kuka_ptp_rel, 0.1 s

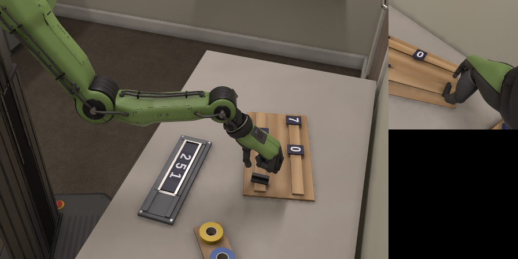R joints 26 9 68 -59 19, 637 -251 66, 2 6 -100, 94 -33 0, 34, tips 15 13 124, 15 80 125, 6 44 74, -10 40 66. Torso joints 831. Base. Camera 446 -1122 946, 2 76 -65, 100 -3 -1

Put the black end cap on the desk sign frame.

PTP_REL {A1 -0.15, A2 -0.01, A3 -1.51, A4 2.07, A5 0.37}
